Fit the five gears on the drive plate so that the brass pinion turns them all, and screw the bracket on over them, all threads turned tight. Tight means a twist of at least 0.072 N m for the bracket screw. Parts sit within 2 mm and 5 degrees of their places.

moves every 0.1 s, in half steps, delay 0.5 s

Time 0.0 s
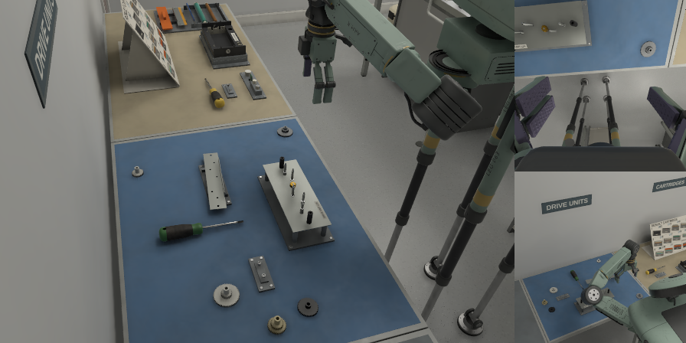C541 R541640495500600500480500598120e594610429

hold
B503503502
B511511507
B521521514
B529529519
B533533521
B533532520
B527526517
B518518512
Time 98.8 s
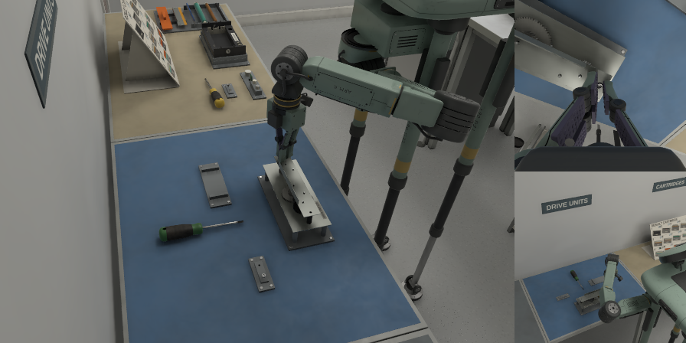C541 R523676476500600499441501581007e608630450

R496506504502560502500e494526494
R498506504502574502500
R502506502500566500500
R502506502500542500500
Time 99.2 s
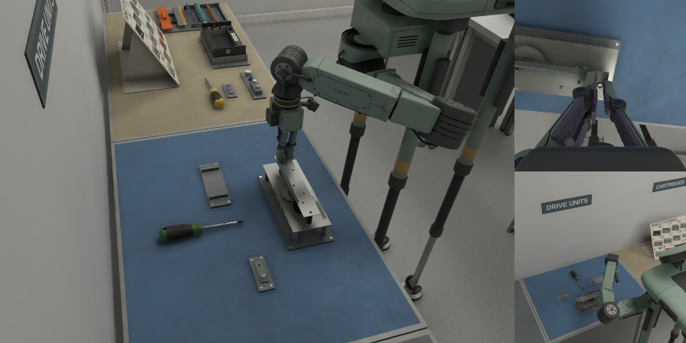C541 R523676476501600500460501592007e607632449

R500506502
R500506502502506498500
hold
hold
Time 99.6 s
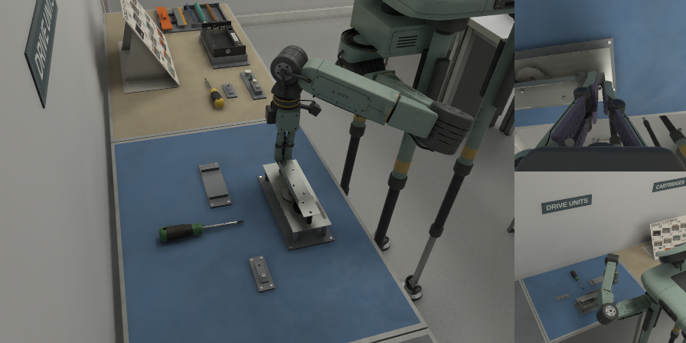C541 R523676476500600500491500600005e606636448

R500502502500508500514
R500498502500516500500
R500494500500520500500
R500490496500520500500
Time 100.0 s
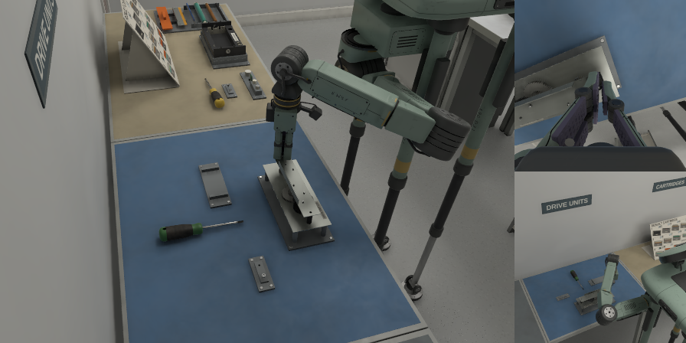C541 R523676476500600500509500600003e605639448

R498490492500514500500
R498488492498508502500
hold
hold
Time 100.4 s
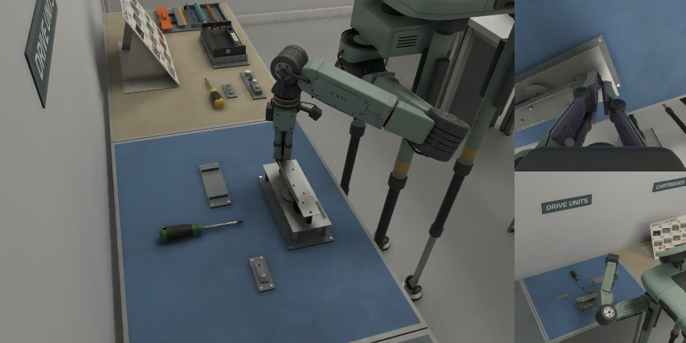C541 R523676477500600500515500599009e605639448

R496484492498500500506
R498482494
R498480492
R496478490
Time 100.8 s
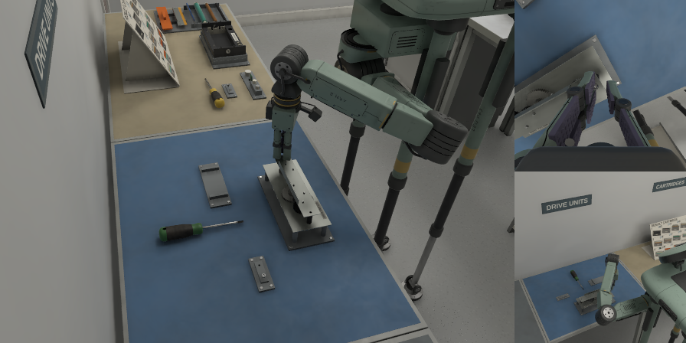C541 R523675477500600501524499597017e605641447

hold
hold
R496480490496500504512
hold
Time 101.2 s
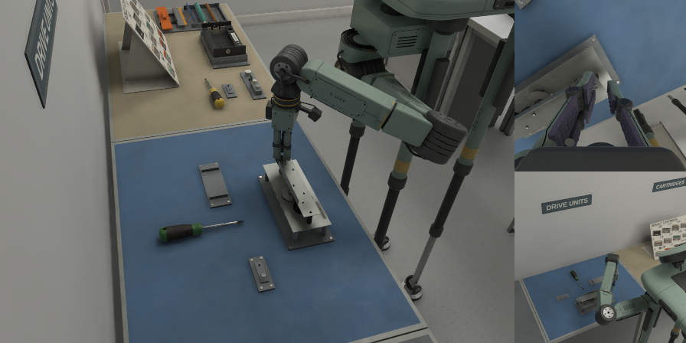C541 R523675477501600502525498597021e604640447

R500496498
R500500500498500500500
hold
hold
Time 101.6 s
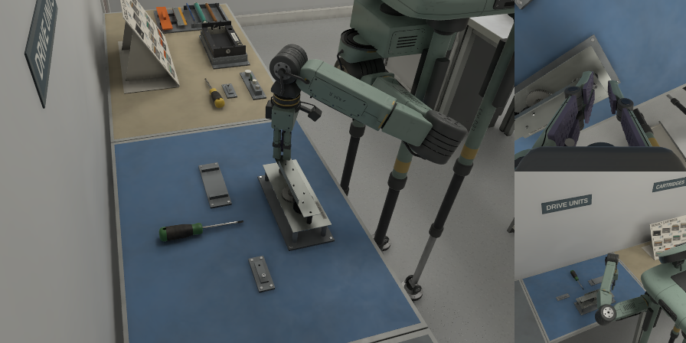C541 R523675477501600502525497597021e604640447

hold
hold
R498496500500452500479
R498494500500402500500e517446515
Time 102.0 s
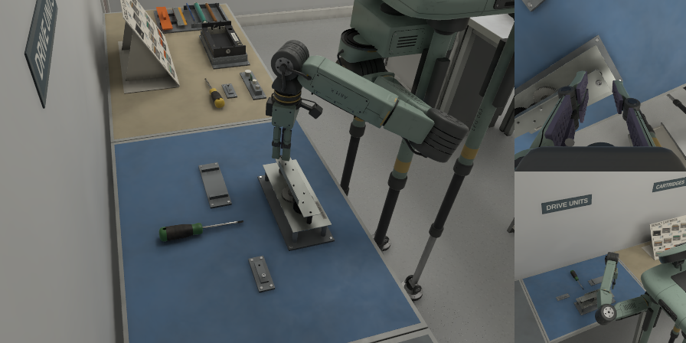C541 R523672476500600500525500597034e604639447

R498496500500378500500
R498498500500378500500
R496502498500380500500e517438523
R498504498500376500500
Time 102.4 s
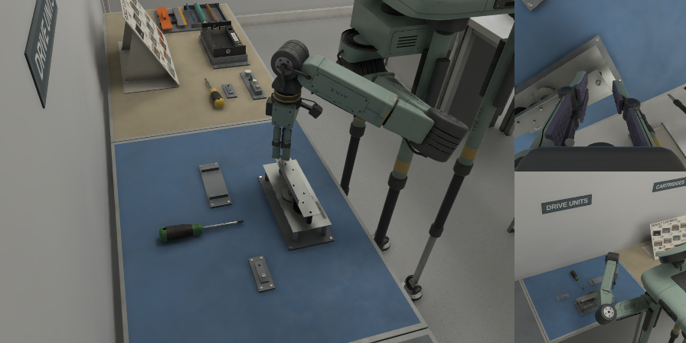C541 R523672476500600500523500597034e604639447

R498506498500374502500
R498508498500376502500e509474512
R500506496500380500500e504496502
R500506496500378500500e504498502
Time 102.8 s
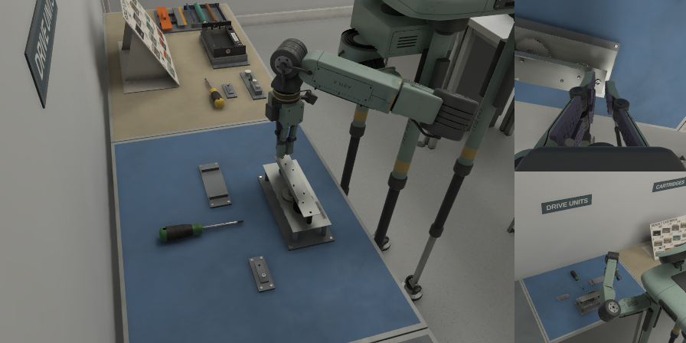C541 R522672476500600500443500582013e607628451

R502504496500376500500e504500502
R502502498500376500500e504502500
R502502498500376500500e504504498
R502502498500376500500e504502500
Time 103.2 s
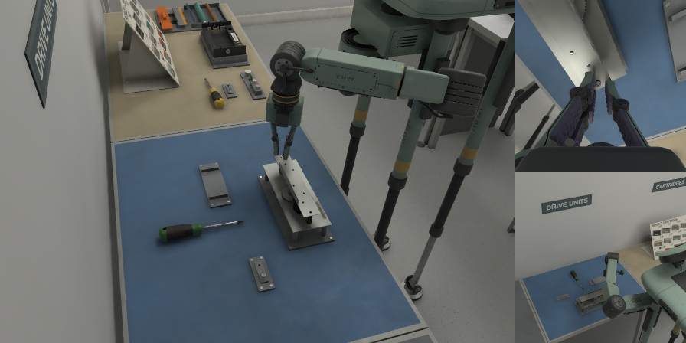C541 R522673476500600500400500508013e610617455

R502502498500378500500e506498502
R502502500500380500500e504504500
R504502500500378500500e504504500
R504504500500376500500e504500502
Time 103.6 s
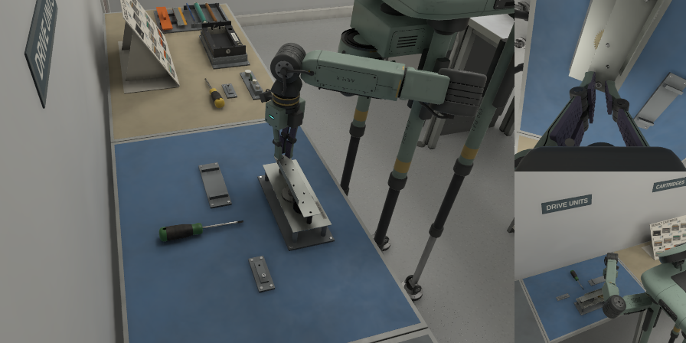C541 R522674475500600500430500428013e610617455

R502504502500378500500e500502500
R500504502500376500500e498498502
R498504500500378500500e496498500
R498504498500384500500e494512494
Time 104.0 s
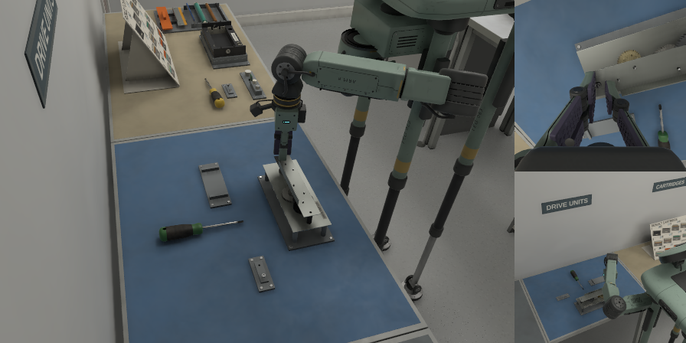C541 R523674475500600500511500401013e611617456

R498502500500426500500e494516492
R498502500500470500500
hold
hold
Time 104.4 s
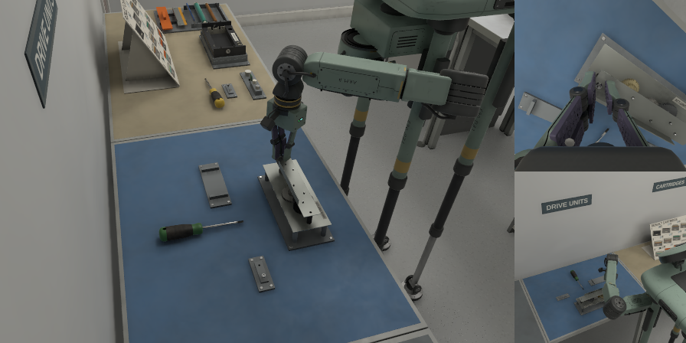C541 R523675475500600500583500444013e612618456

R500502500500500500493
R500502500500500500493
R500502500500502500494
hold
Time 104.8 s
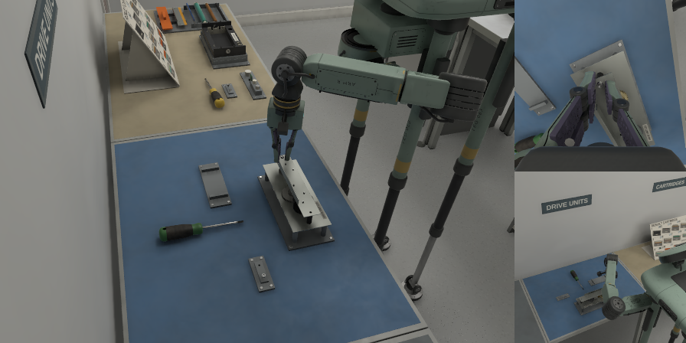C541 R523675475500600500599500486013e611619455

R500502500500506500500
R498502500500538500500
R498504502500574500500
R498504502500594500500
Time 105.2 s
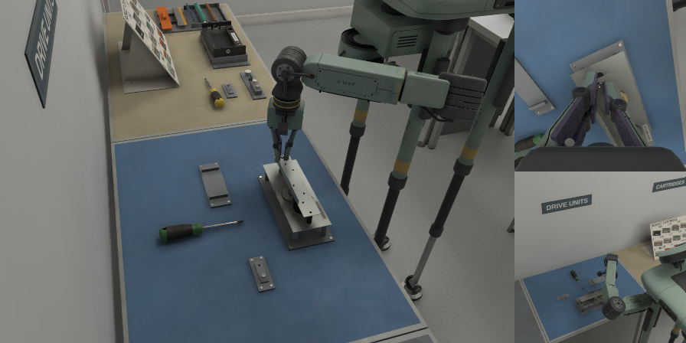C541 R523676475500600500599500486008e611619455

R496504500500598500500e485552479
R496504500500598500493e487538485
R496504502500592500500e496514494
R498506502500562500500
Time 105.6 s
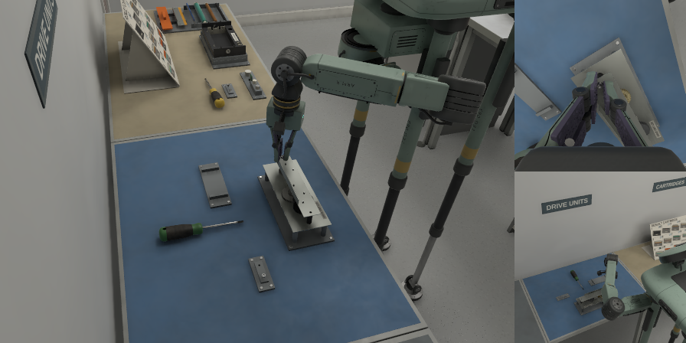C541 R523676475500600500595500468008e610620454

hold
R500506500500506500500e504500500
Re504496502
hold
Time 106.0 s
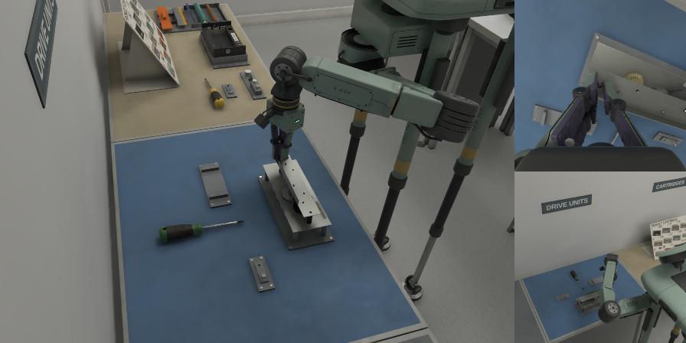C541 R522676475500600500553500415008e608629450

hold
hold
R502506502500540500500
R502506502500578500500e502508498
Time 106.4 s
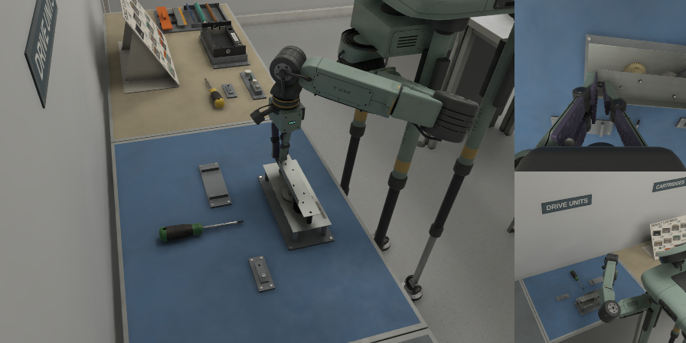C541 R522676475500600500537500407007e608629450

R504506500500596500500e502506500
R502506500500592500500e506486506
R500506500500560500500
R500506502500528500500
